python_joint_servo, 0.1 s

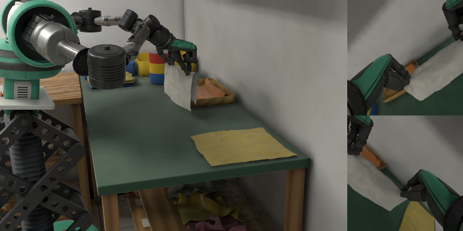R joints 63 69 -53 130 42 -68 55, 518 -199 191, 25 3 -97, 96 10 26, 0, tips 14 41 126, 18 52 126, 6 45 63, -10 43 56, -22 42 51. L joints 90 31 -83 115 34 -79 76, 533 -18 191, 27 -6 -96, -95 17 -28, 0, tips 14 -37 123, 21 -45 124, 4 -49 125, -13 -47 122, -28 -49 109. Torso joints 222. Base. Camera -106 -1600 533, 35 88 -31, 92 -38 -4
right.servo_j([1.101, 1.201, -0.926, 2.274, 0.726, -1.179, 0.965])
right.gripper.move(0.000)
right.move_thumb(0.014, 0.041, 0.126)
right.move_index(0.018, 0.052, 0.126)
right.move_middle(0.006, 0.045, 0.063)
right.move_ring(-0.010, 0.043, 0.056)
right.move_little(-0.022, 0.042, 0.051)
left.servo_j([1.579, 0.544, -1.456, 2.005, 0.590, -1.379, 1.319])
left.gripper.move(0.000)
left.move_thumb(0.014, -0.037, 0.123)
left.move_index(0.021, -0.045, 0.124)
left.move_middle(0.004, -0.049, 0.125)
left.move_ring(-0.013, -0.047, 0.122)
left.move_little(-0.028, -0.049, 0.109)
torso.move(0.222)
base.move(0.000, 0.000, 0.000)

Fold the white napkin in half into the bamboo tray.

right.servo_j([1.136, 1.070, -0.950, 2.219, 0.670, -1.266, 0.982])
right.gripper.move(0.001)
right.move_thumb(0.016, 0.056, 0.121)
right.move_index(0.019, 0.038, 0.121)
right.move_ring(-0.010, 0.044, 0.056)
left.servo_j([1.598, 0.619, -1.467, 1.990, 0.617, -1.284, 1.262])
left.move_thumb(0.016, -0.042, 0.122)
left.move_index(0.020, -0.041, 0.123)
left.move_middle(0.004, -0.047, 0.124)
